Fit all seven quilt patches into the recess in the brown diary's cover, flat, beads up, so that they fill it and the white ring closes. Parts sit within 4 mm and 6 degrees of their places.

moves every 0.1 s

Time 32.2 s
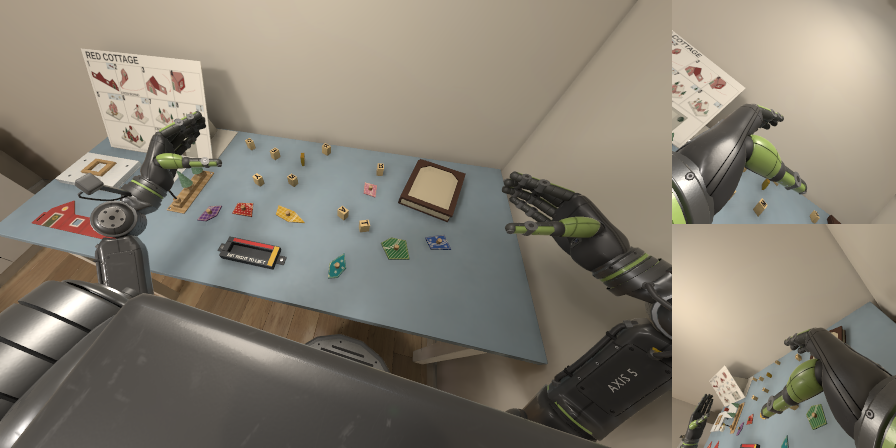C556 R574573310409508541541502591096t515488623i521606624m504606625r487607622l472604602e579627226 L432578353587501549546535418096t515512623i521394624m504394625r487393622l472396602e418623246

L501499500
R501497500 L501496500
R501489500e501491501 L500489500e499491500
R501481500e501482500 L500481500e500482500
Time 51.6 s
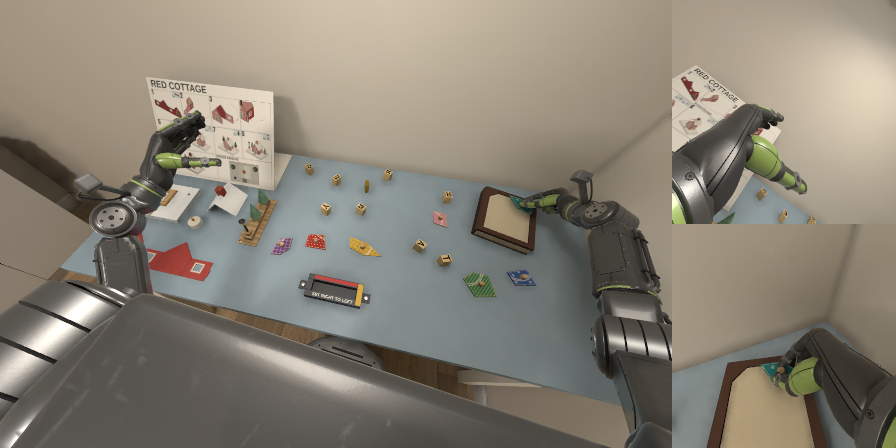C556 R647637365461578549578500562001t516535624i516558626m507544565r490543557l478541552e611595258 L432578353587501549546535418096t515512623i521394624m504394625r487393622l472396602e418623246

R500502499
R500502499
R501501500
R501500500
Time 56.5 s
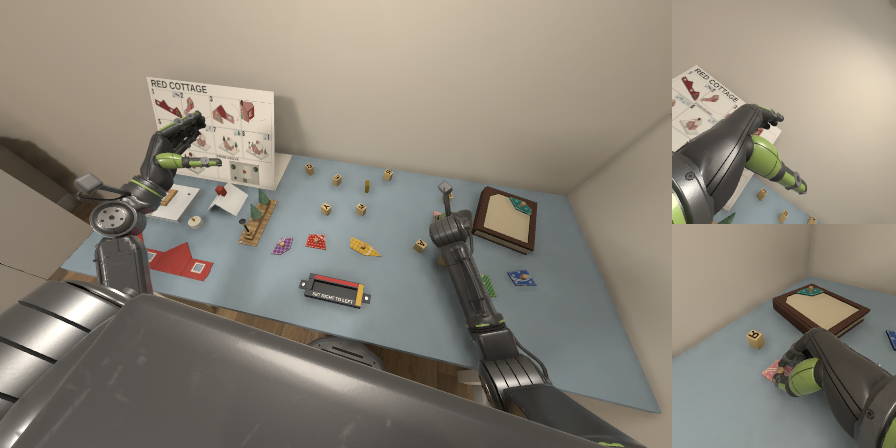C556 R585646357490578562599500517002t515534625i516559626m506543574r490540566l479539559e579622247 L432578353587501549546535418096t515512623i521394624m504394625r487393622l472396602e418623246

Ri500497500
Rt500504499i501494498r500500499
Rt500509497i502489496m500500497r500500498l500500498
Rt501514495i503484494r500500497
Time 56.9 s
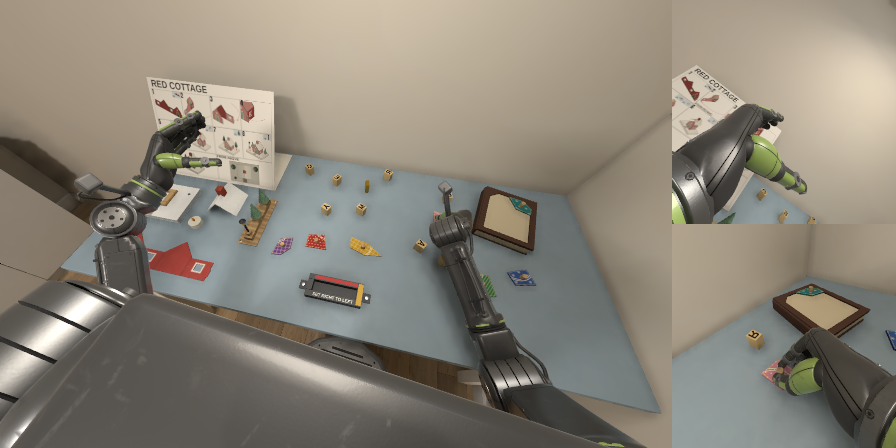C556 R585646357490578562599500517001t516535625i516557626m506544573r490540565l479539558e579622247 L432578353587501549546535418096t515512623i521394624m504394625r487393622l472396602e418623246

Rm500500497r500500497l501500497
Ri502486495m500500497r500500497
Rt500508497i501491497m500500497r500500497l501501498
Rt499507498i501492498m500500497r500500497l500500498
R501498499m500500497r500500497l500500498
R501493499m500500497r500501498l500500498
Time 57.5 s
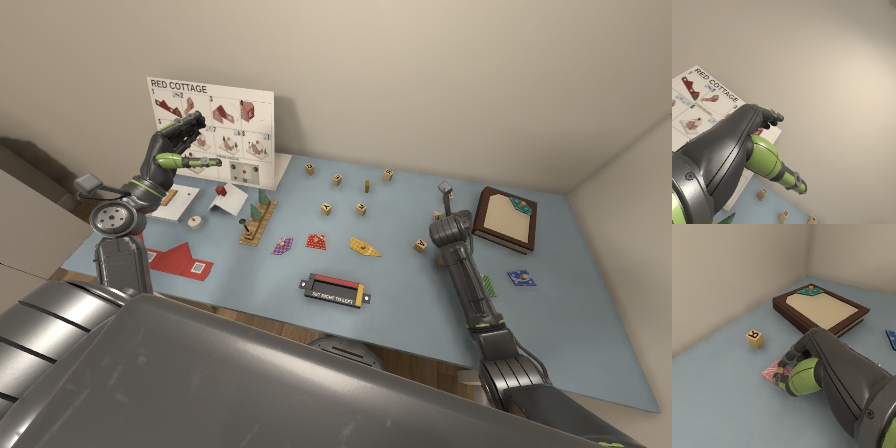C556 R585646357490578562599500517001t515534625i516557626m506544568r491540560l479540554e579622247 L432578353587501549546534418096t515512623i521394624m504394625r487393622l472396602e418623246

R502486500500501500500t500508498m500500497
R506473500500503500500
R513464499500504500500t502508498r499501499l500501499e508493510
R531466497500505500500e517491507
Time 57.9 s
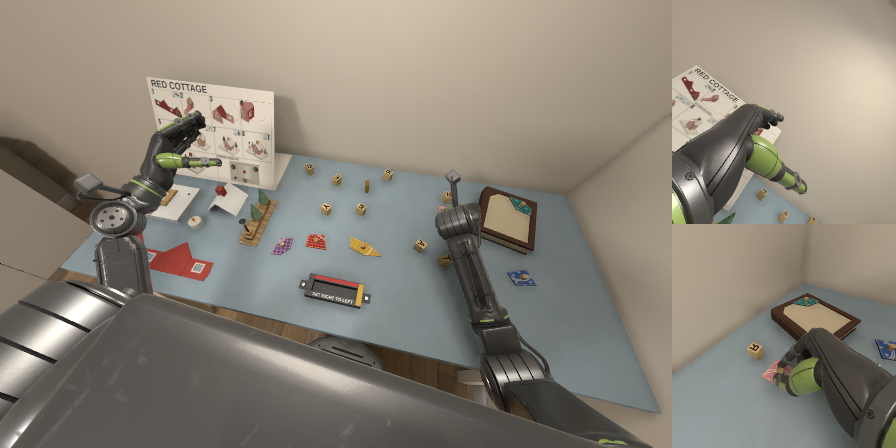C556 R588636357492578562599500513001t515534625i516557626m506544565r490541559l479540553e580621250 L432578353587501549546535418096t515512623i521394624m504394625r487393622l472396602e418623246

R548475495500507500500e522490503
R558486494500508501500e523491500
R561494494500508500500e522491498
R562499494500507500500e521490497
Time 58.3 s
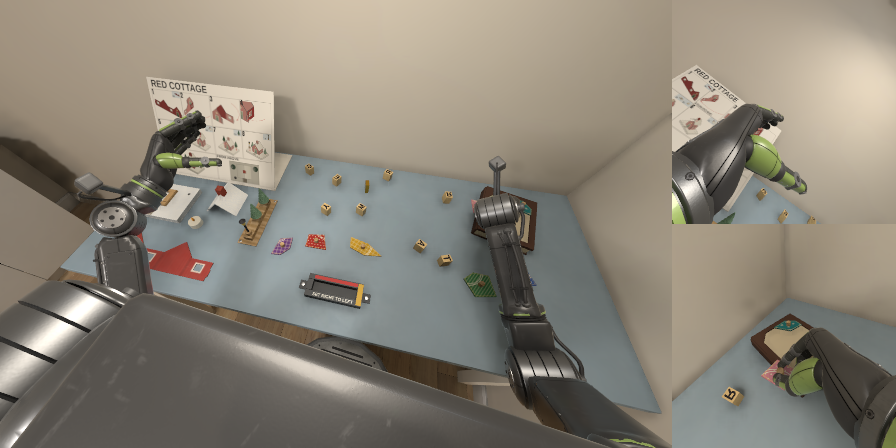C556 R611629355498578562600500503001t515534625i516557626m506544565r490541558l479541553e590617251 L432578353587501549546534418096t515512623i521394624m504394625r487393622l472396602e418623246

R561499494501507500500e520489498
R558501494501507500500t501509497i501492497m500501500r500501500e518489500
R552504494500507500500t501508498m500501499r500501499e515490502
R540508495500506499500t501510497i501491497e510493502
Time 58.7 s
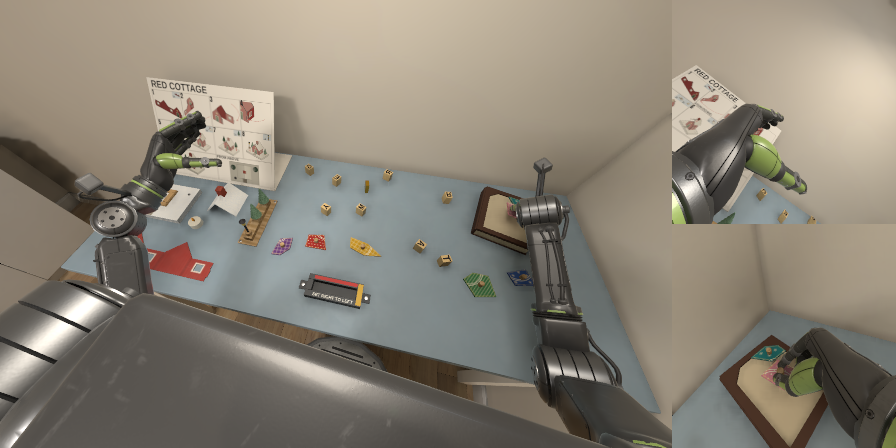C556 R636631353504578563600501492001t515534625i516557626m506545565r490542558l479541553e597612250 L432578353587501549546535418096t515512623i521394624m504394625r487393622l472396602e418623246

R527512497500504499500t502511497i502490497r500501499l500501499
R513512498500502500500t502513496i502488496m500500499r500501499
R504509499t501508498i501492498
R500506499500501500500
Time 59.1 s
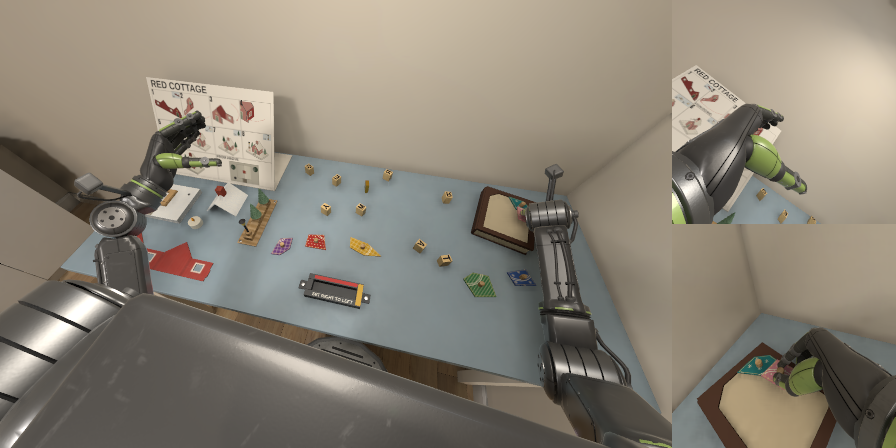C556 R643635353507578562599500489001t515535624i516557626m506545564r490543557l478542552e598611251 L432578353587501549546535418096t515512623i521394624m504394625r487393622l472396602e418623246

Ri501492497
Rm500500501r500500501l500499501
hold
hold
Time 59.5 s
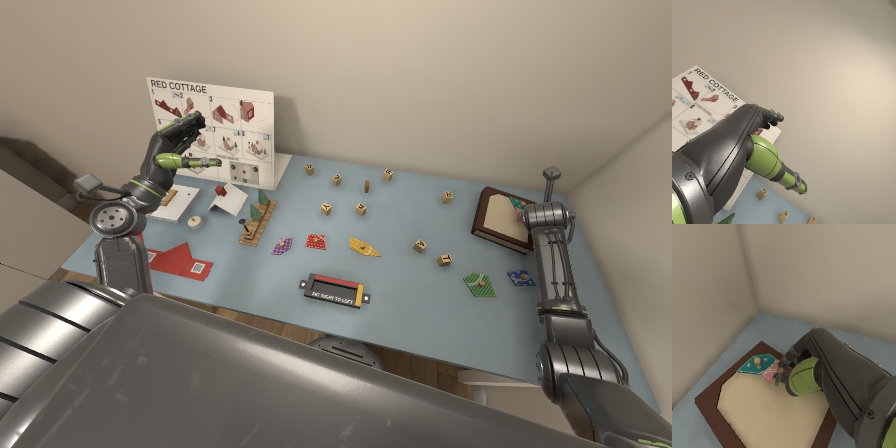C556 R643636353507578562599500488002t515534625i516557626m506545565r490543558l478541552e598611251 L432578353587501549546535418096t515512623i521394624m504394625r487393622l472396602e418623246

hold
R499498499
hold
hold
hold
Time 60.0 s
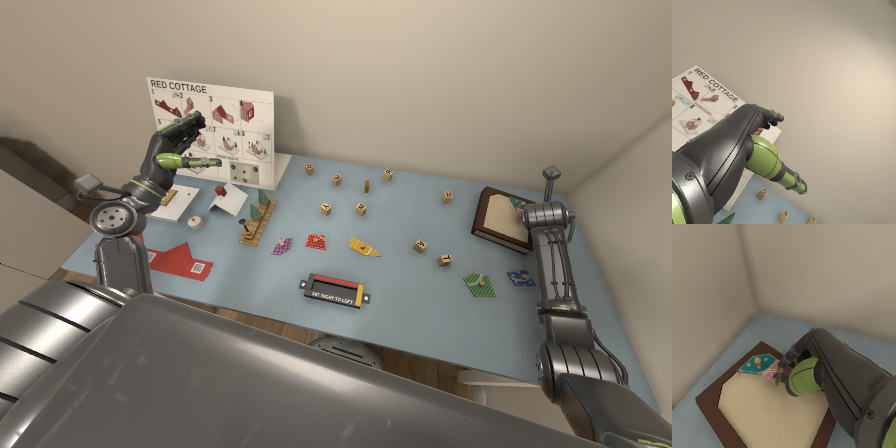C556 R643636353507578562599500488002t515534625i516557626m506545565r490543558l478541553e598612251 L432578353587501549546535418096t515512623i521394624m504394625r487393622l472396602e418623246

R499499499500504500500
R499499499500507500500
R499500500500506500500
R500501500
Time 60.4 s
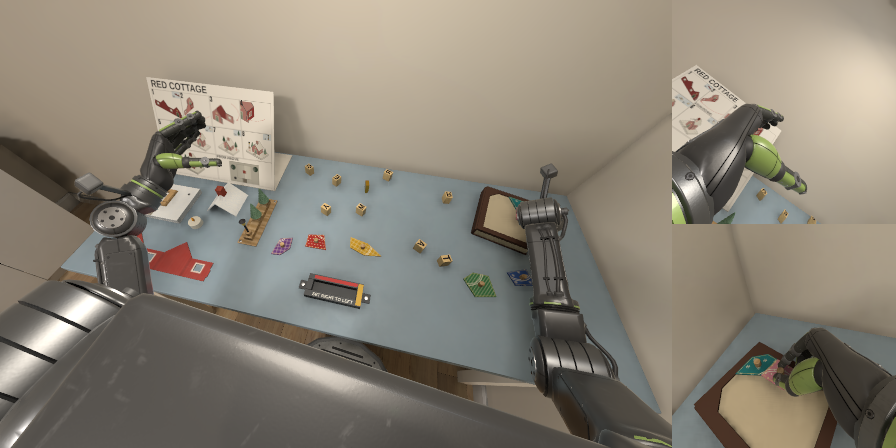C556 R643636353512578562598500481002t515534625i516557626m506545565r490543558l478541553e596612253 L432578353587501549546534418096t515512623i521394624m504394625r487393622l472396602e418623246

R500502499
R500503498
R501503499
hold
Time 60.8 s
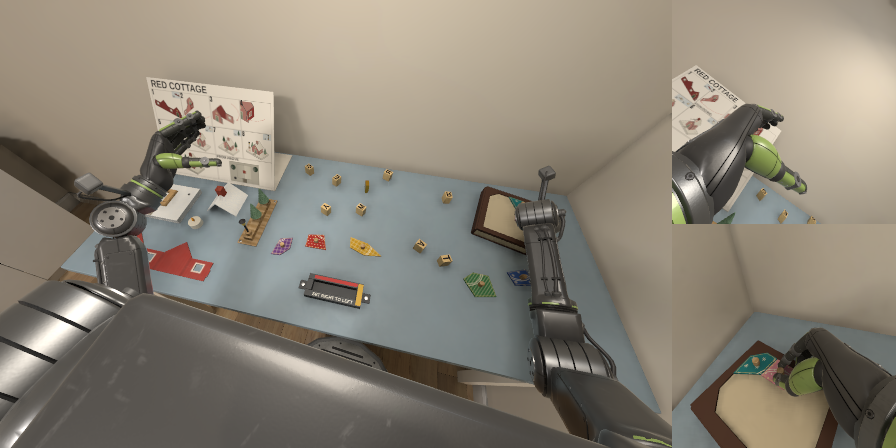C556 R643638353512578561598500481002t515534625i516557626m506545565r490543558l478541553e596612253 L432578353587501549546535418096t515512623i521394624m504394625r487393622l472396602e418623246

R502500500
hold
R501500499
R501500499
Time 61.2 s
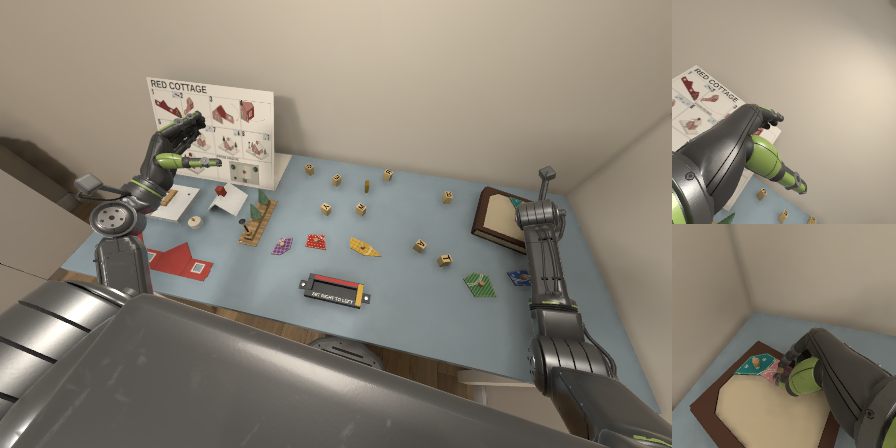C556 R644638353512578562598500481002t515534625i516557626m506545565r490543558l478541553e596612253 L432578353587501549546535418096t515512623i521394624m504394625r487393622l472396602e418623246

hold
R500500499
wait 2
R500499499t501504499i501496499
Rt499500500i500499500
Rt500498500i500502500
R500498499t500496500i499504500
R500493499t500492499i499508499m500500502r500500502l500500502
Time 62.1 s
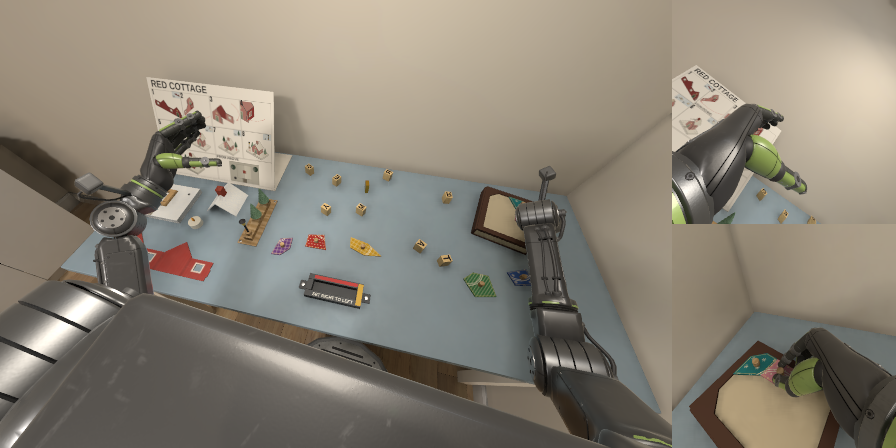C556 R644638353512578561598500481005t515532625i516559626m506545565r490543558l478541553e596612253 L432578353587501549546535418096t515512623i521394624m504394625r487393622l472396602e418623246

R499486498501498500500i499508499m500499505r500500503
R495477491501493500500t500497500i500505500m500500504r500498505l501498503
R489472481500488500500t500501500i500501500m500499506r500498504l501498503
R480476468500482500500m500499504r500500502l501499504e519504454
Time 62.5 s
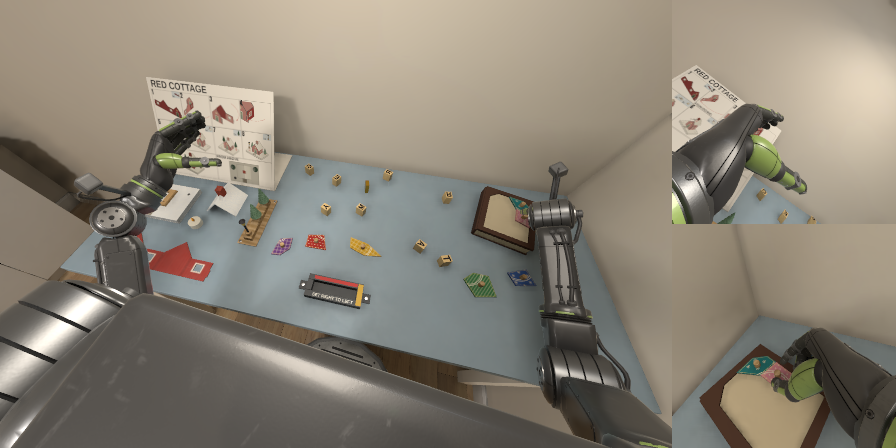C557 R641630349506578563600500490013t515527624i515566626m506544570r490541563l479539556e599612247 L432578353587501549545535418096t515512623i521394624m504394625r487393622l472396602e418623246

R472485457500478500500m500499504r500500502e521503439
R468493452500476500500r500500502l500500502e519499432
R466497451501476501500e516492431
R465499451501476501500l500500501e516483431
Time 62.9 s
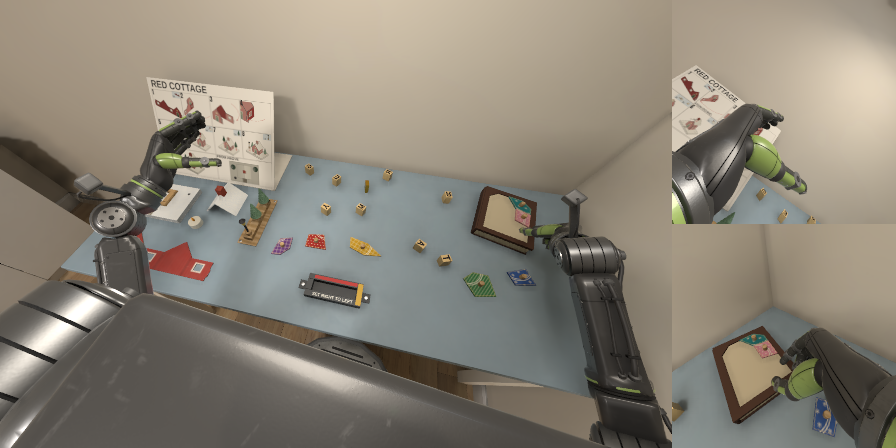C556 R627626330486578561597500523011t515528624i515566625m506543574r490541565l478539559e607612221 L432578353587501549545535418096t515512623i521394624m504394625r487393622l472396602e418623246

R465499452500476501500r500499501e515475433
R465500453500475501500
R466502455500476500500
R467511461500477500500
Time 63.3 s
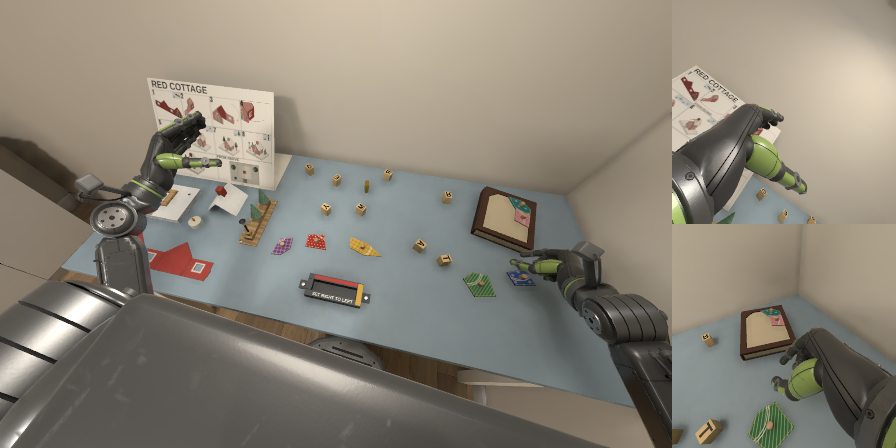C556 R612627310466578552583499555011t515528624i515566625m506543574r490540566l478539559e613600194 L432578353587501549545535418096t515512623i521394624m504394625r487393622l472396602e418623246

R470520471500479501500
R479524485500484501500
R487524497500488501500
R493518502500493501500
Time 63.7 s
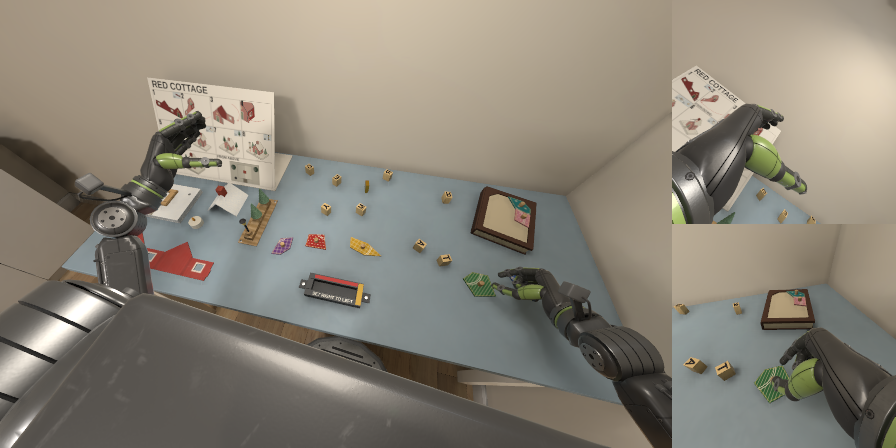C556 R601637302453578542567500574011t515528624i515566625m506543574r490540566l478539559e615592187 L432578354587500549546535418096t515512623i521394624m504394625r487393622l472396602e418623247

R497511503500497500500
R499506501
hold
R500499500
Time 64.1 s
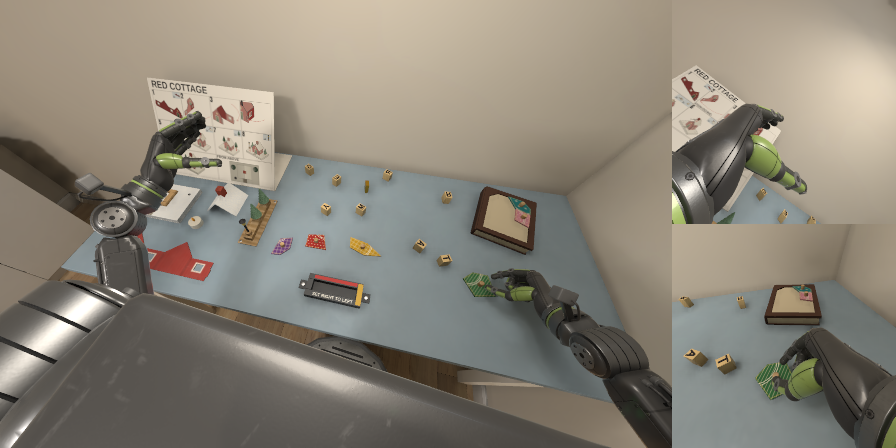C556 R601640302452578541565500576011t515528624i515566625m506543574r490540566l478539559e615593188 L432578353587501549546535418096t515512623i521394624m504394625r487393622l472396602e418623246

hold
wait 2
R500500501
hold
R500500501
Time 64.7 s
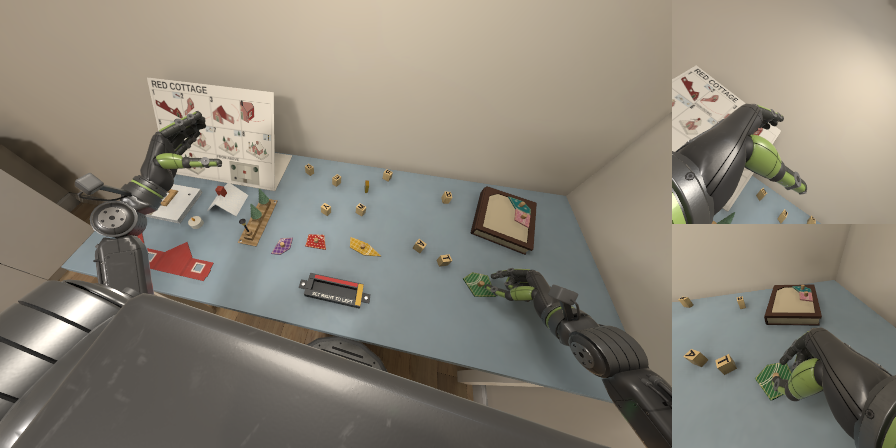C556 R601640303452578541565500576011t515528624i515566625m506543574r490540566l478539559e615593188 L432578353587501549546535418096t515512623i521394624m504394625r487393622l472396602e418623246

hold
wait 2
R499503501
R497507502
R495511502
